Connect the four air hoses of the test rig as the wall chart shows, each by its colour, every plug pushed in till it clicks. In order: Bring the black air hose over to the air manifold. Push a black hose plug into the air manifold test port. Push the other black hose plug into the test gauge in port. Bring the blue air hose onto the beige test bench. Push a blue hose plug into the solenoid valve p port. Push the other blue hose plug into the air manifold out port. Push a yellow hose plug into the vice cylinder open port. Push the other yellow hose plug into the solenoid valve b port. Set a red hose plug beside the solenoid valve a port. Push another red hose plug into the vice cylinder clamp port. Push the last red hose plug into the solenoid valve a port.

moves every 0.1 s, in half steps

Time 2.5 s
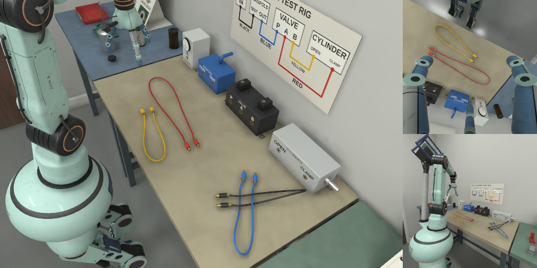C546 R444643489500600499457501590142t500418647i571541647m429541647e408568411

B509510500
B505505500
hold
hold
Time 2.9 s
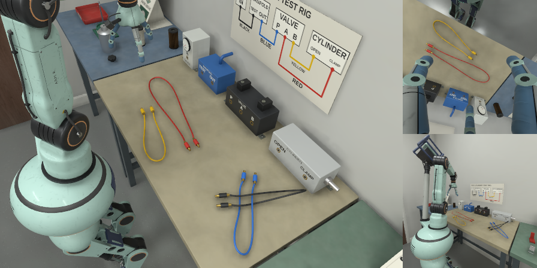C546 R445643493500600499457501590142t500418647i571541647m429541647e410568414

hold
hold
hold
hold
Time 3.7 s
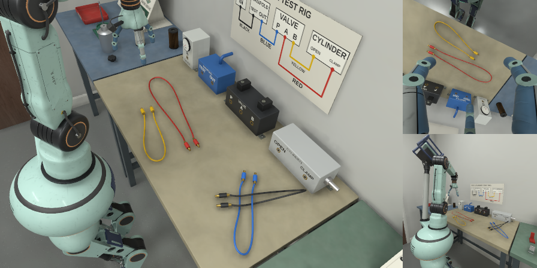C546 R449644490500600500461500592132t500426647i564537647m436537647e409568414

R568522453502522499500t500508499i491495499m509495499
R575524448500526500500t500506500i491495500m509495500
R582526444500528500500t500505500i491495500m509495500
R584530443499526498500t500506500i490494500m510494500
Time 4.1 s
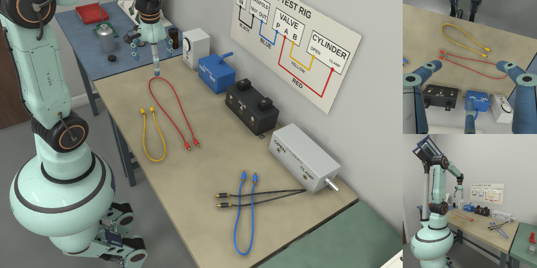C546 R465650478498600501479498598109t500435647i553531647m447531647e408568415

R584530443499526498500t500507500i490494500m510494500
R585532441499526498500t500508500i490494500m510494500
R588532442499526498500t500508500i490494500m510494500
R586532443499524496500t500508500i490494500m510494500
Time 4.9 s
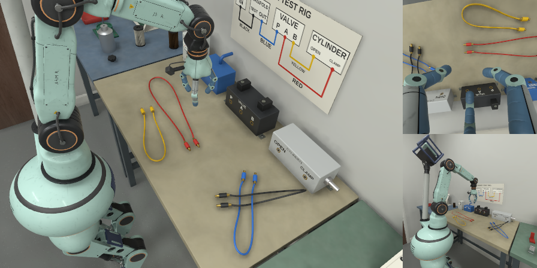C546 R500662455501600503512497599063t500453647i531518647m469518647e424571423

R584534443501516496500t500512500i490494500m510494500
R584534443500514494500t500512500i495497500m505497500
R584534443500514494500t500513500i496498500m504498500
R582536444502512493500t500504500i497499499m503499499
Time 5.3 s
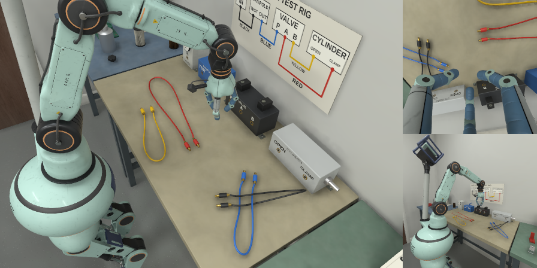C546 R520671441504600504525495597036t500470647i521512647m479512647e438576423

R584538443501512491500t500506497i489494495m511494495
R582536444501510491500t500505500i500499500m500499500
R582536444501508489500t500507498i494496497m506496497
R582538444501508489500t500512496i489493494m511493494
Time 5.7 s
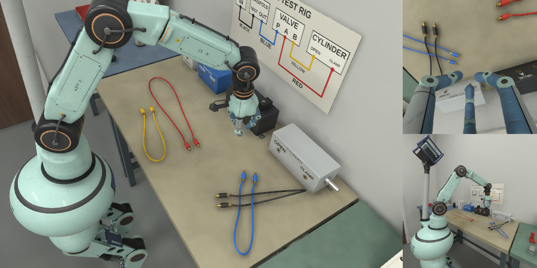C546 R538679428510599505532492594024t500477646i516509645m484509645e452583421

R582540444501508489500t500500501i504502502m496502502
R582540444502506487500i507504503m493504503
R580540445501504485500
R579540447499504485500
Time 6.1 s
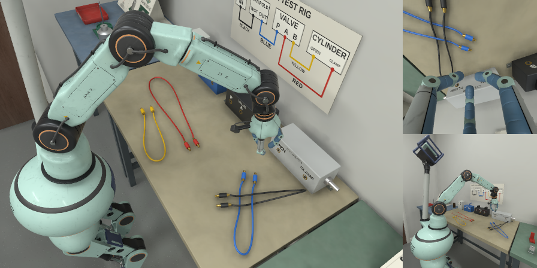C546 R556687416518598506535488593026t500478647i518510646m482510646e464592416

R581544447499504485500
R581546447499502485500
R578546445499502484500
R572544452499502484500
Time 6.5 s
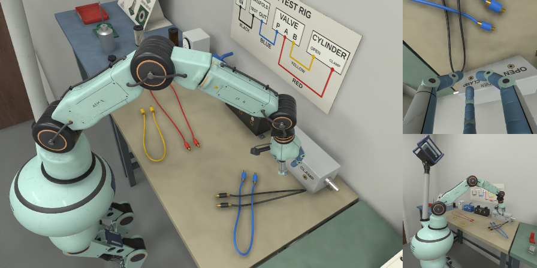C546 R574697403528596505536485592028t500477647i519511646m481511646e475605410

R564542459499500484500
R550536468499500485500
R535526477499500490500
R519514489
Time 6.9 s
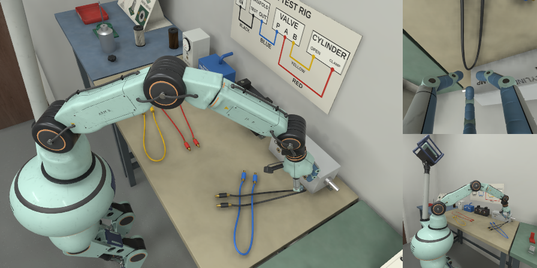C546 R585704396536593504535482592028t500477647i519511646m481511646e482615406

R508506497
hold
hold
hold
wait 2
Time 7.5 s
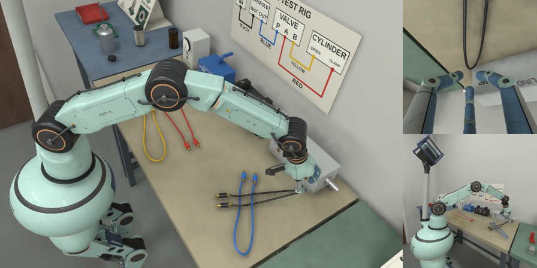C546 R586705395537593504535482592028t500477647i519511646m481511646e482616406

R505514496502502499500
R509530495505506502500
R513540494508512506500
R513542495508514506500
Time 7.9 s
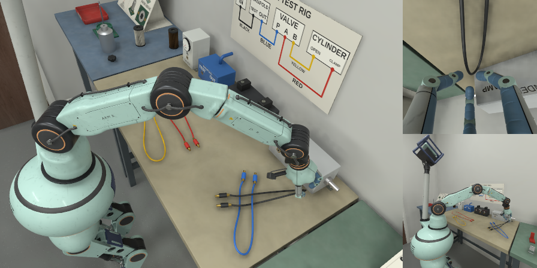C546 R588712394535594506541480589028t500477647i519511646m481511646e485621405

R514540497508510504500
R513540502505506502500
R511536502
R509528501
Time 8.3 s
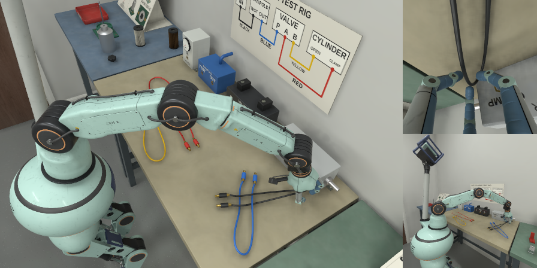C546 R590720394533594507545478587028t500477647i519511646m481511646e488630404

R504514501
hold
hold
hold
Rt500506500i496498501m504498501
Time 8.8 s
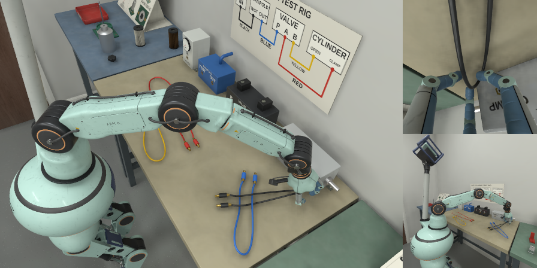C546 R591721395533594507545478587028t500477647i519511646m481511646e489632404

hold
Rt500506500i496498500m504498500
Rt500506500i495497500m505497500
Rt500506500i495497500m505497500
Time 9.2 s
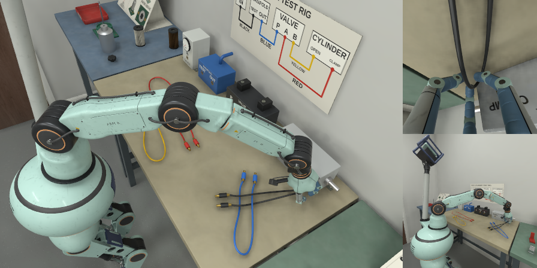C546 R591721395533594507544478587015t500485647i514508647m486508647e489632404

Rt500506500i495497500m505497500
Rt500506499i494497499m506497499
Rt500506499i494497499m506497499
Rt500505500i495497500m505497500
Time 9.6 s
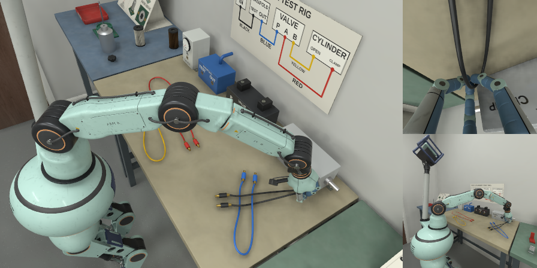C546 R591721395533594507544478587001t500492646i508505647m492505647e489632404

Rt500504500i496497500m504497500
Rt500501499i498499499m502499499
Rt500506497i493496496m507496496
Rt500510495i488493493m512493493
Rt500513493i485491490m516491490
Ri485491490
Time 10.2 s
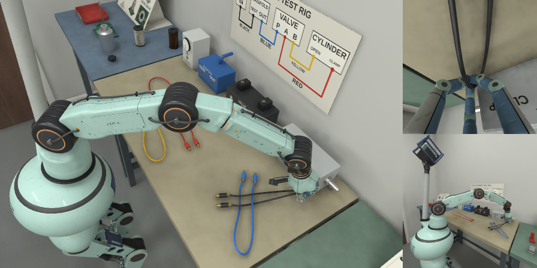C546 R591721395533594507544478587000t500494646i506504647m494504647e489632404

R500498500
R497492499
R493484498
R489474498
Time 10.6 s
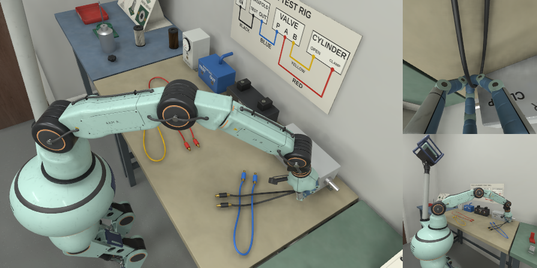C546 R590718394534594507544478587000t500494646i506504647m494504647e488630404

R484466497499500498500
R478456497
R473448495
R470438493497500499500
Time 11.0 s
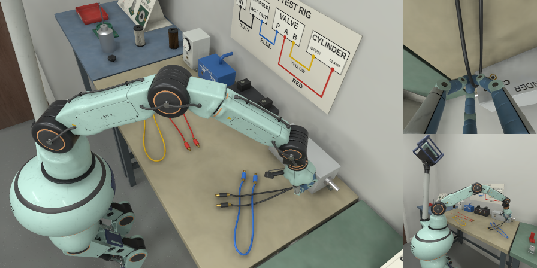C546 R586710394535594507544477587000t500494646i506504647m494504647e484619404

R468428494
R464418493499500498500
R463412490
R464408489497502499500
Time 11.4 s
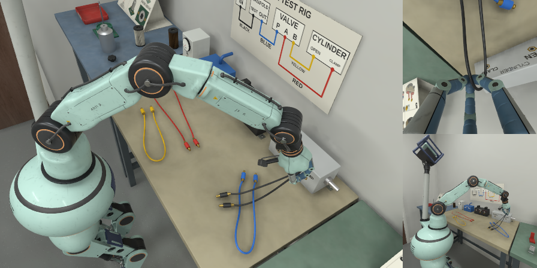C546 R577690391537593505544478587000t500494646i506504647m494504647e475604405

R466406488
R470406487
R476404487499502498500
R481402488
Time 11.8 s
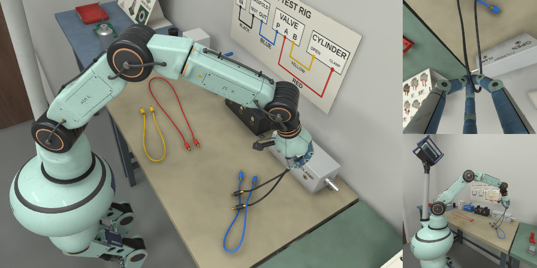C546 R572671389538592504545478587000t500495646i506504647m494504647e465593406

R485404486499504498500t500511494
R491412486499506498500
R496418489
R497428491500504500500
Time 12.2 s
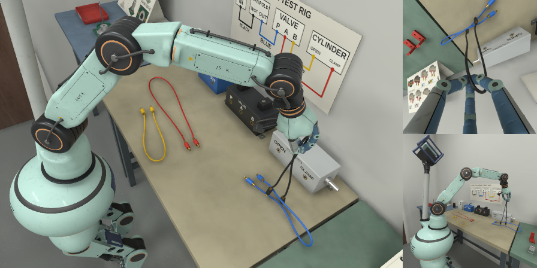C546 R569650386540592502547478585000t500494646i506503647m494504647e460589406

R499440492500504500500
R502450493499504498500
R502458495501504497500
R503468497502504499500
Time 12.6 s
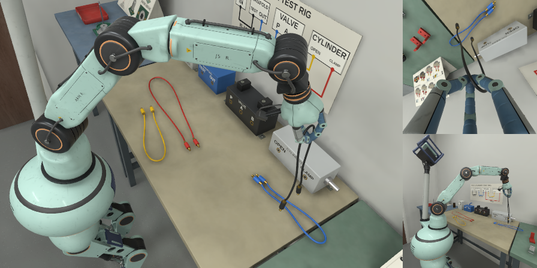C546 R570639385541591501550477583000t500494646i506504647m494504647e459589405

R503478497
hold
hold
hold
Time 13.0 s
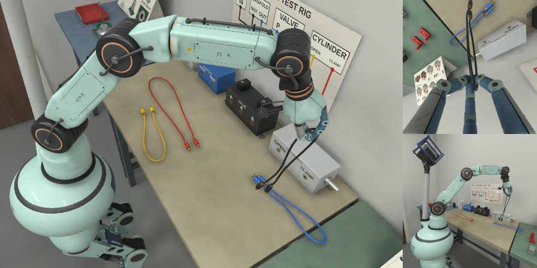C546 R570637384541591501551477583000t500494646i506504647m495504647e460589404

hold
hold
hold
R500498500
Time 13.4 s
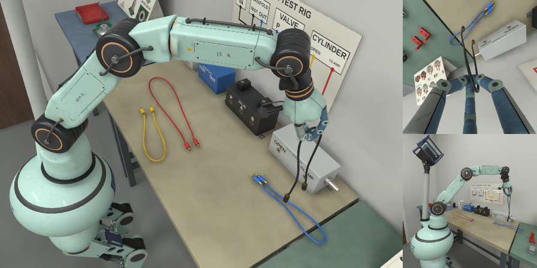C546 R570637384541591501550477583000t500494646i506504647m495504647e460589404

hold
hold
hold
hold
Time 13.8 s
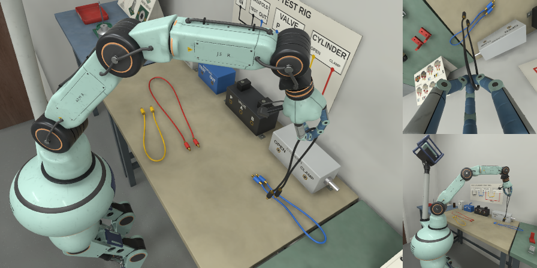C546 R570637384541591501550477583000t500494646i506504647m495504647e460589404

hold
hold
hold
hold
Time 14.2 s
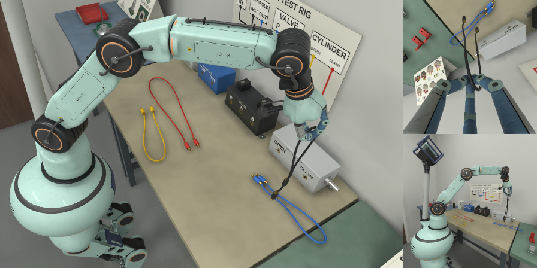C546 R570637384541591501550477583000t500494646i506504647m495504647e460589404

hold
hold
hold
hold
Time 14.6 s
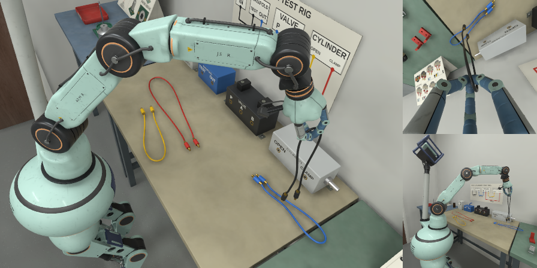C546 R570637384541591501550477583000t500494646i506504647m495504647e460589404

hold
hold
hold
hold
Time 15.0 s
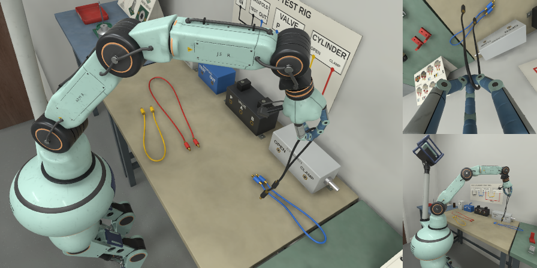C546 R570637384541591501550477583000t500494646i506504647m495504647e460589404

hold
hold
hold
hold
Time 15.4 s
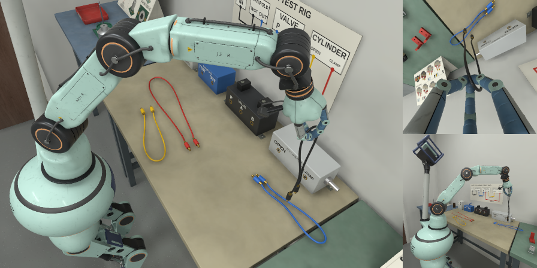C546 R570637384541591501550477583000t500494646i506504647m495504647e460589404

hold
hold
hold
hold
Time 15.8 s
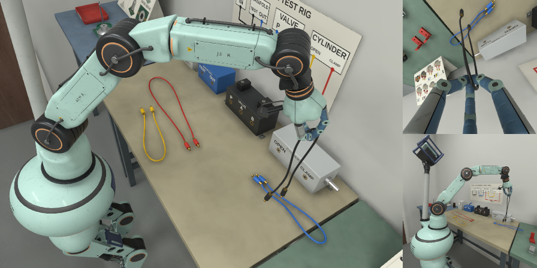C546 R570637384541591501550477583000t500494646i506504647m495504647e460589404

hold
hold
hold
hold
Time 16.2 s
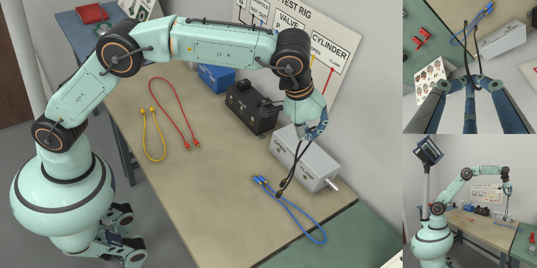C546 R570637384541591501550477583000t500494646i506504647m495504647e460589404

hold
hold
hold
hold
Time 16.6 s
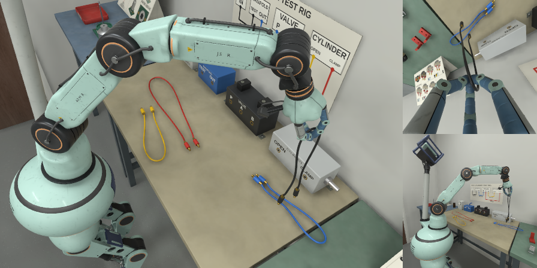C546 R570637384541591501550477583000t500494646i506504647m495504647e460589404

hold
hold
hold
hold
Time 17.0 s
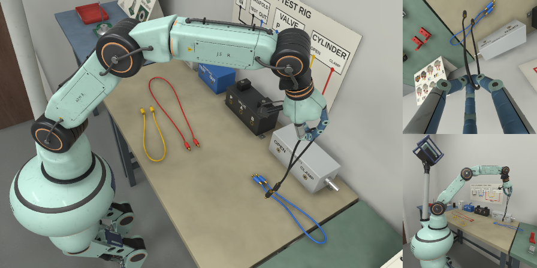C546 R570637384541591501550477583000t500494646i506504647m495504647e460589404

hold
hold
hold
hold
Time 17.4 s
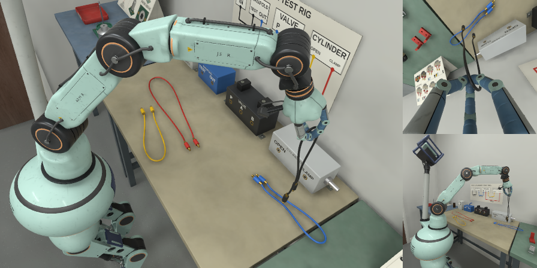C546 R570637384541591501550477583000t500494646i506504647m495504647e460589404

hold
hold
hold
hold
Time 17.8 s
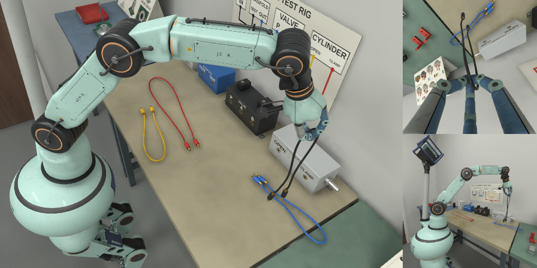C546 R570637384541591501550477583000t500494646i506504647m495504647e460589404

hold
hold
hold
hold
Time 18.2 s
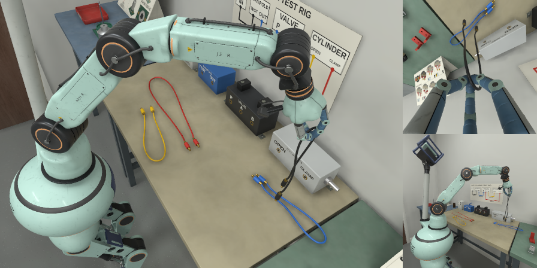C546 R570637384541591501550477583000t500494646i506504647m495504647e460589404

hold
hold
hold
hold
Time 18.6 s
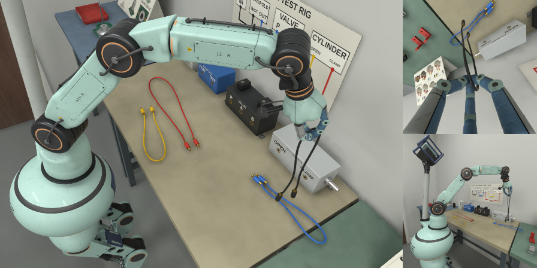C546 R570637384541591501550477583000t500494646i506504647m495504647e460589404

hold
hold
hold
hold
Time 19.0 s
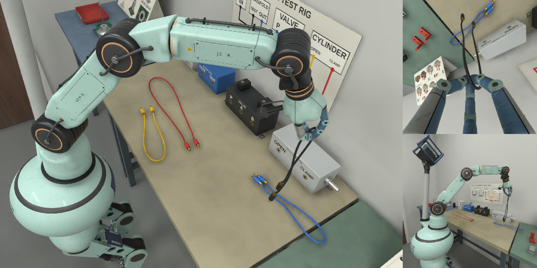C546 R570637384541591501550477583000t500494646i506503647m495504647e460589404

hold
hold
hold
hold
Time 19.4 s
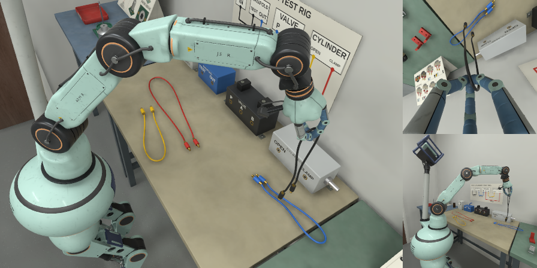C546 R570637384541591501550477583000t500494646i506504647m495504647e460589404

hold
hold
hold
hold
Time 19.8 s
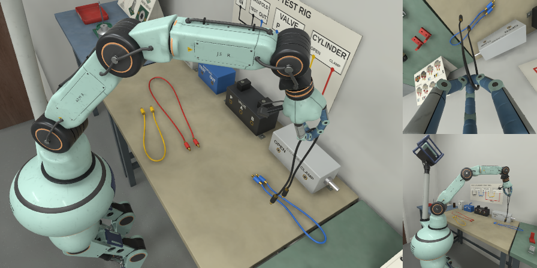C546 R570637384541591501550477583000t500494646i506504647m495504647e460589404

hold
hold
hold
hold
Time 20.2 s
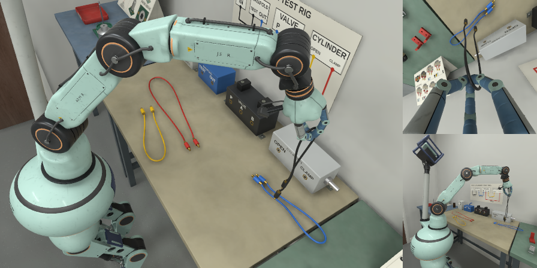C546 R570637384541591501550477583000t500494646i506504647m495504647e460589404

hold
hold
hold
hold
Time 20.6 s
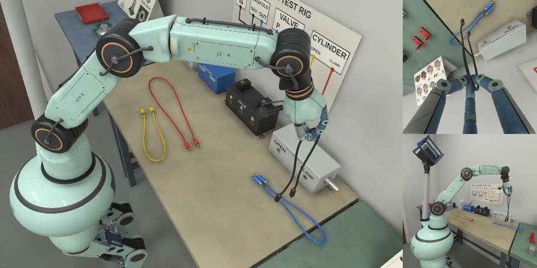C546 R570637384541591501550477583000t500494646i506504647m495504647e460589404

hold
hold
hold
hold
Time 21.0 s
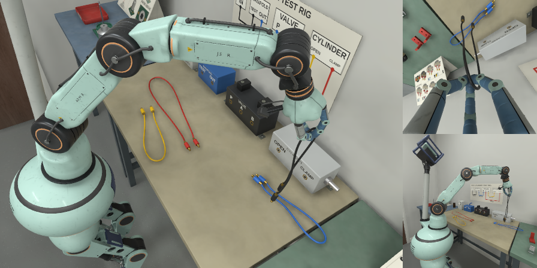C546 R570637384541591501550477583000t500494646i506503647m495504647e460589404

hold
hold
hold
hold
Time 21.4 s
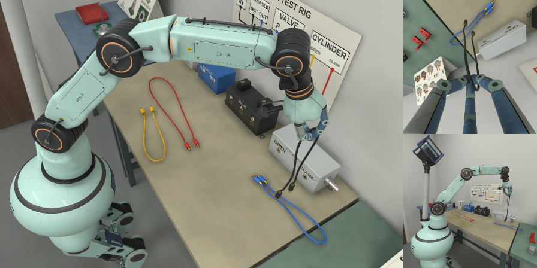C546 R570637384541591501550477583000t500494646i506504647m495504647e460589404

hold
hold
hold
hold
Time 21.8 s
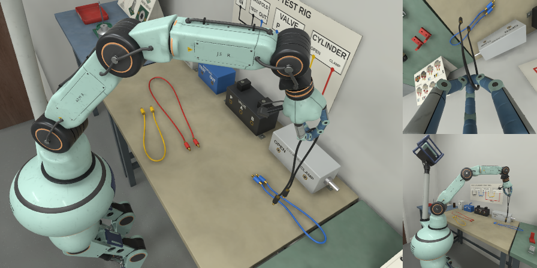C546 R570637384541591501550477583000t500494646i506504647m495504647e460589404

hold
hold
R495500510502504499500
R488500521504506499500
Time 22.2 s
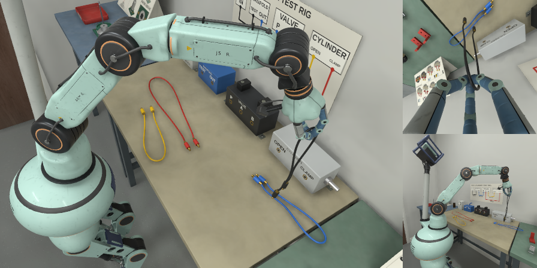C546 R570637385541591501551476582000t500494646i506504647m495504647e460589405

R481500532506508500500
R476500540509510501500
R472500552511514501500
R465500563515516499500
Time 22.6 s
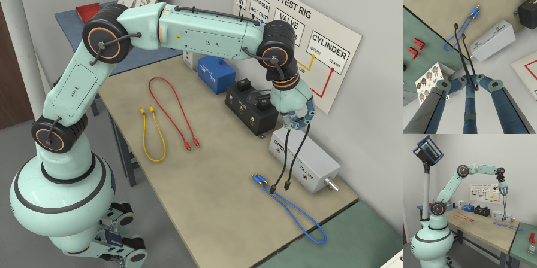C546 R564637396542591504559470575000t500494646i506504647m495504647e453584409

R458500574517518500500
R451500585520522502500
R445500597520524504500
R441500603523524505500
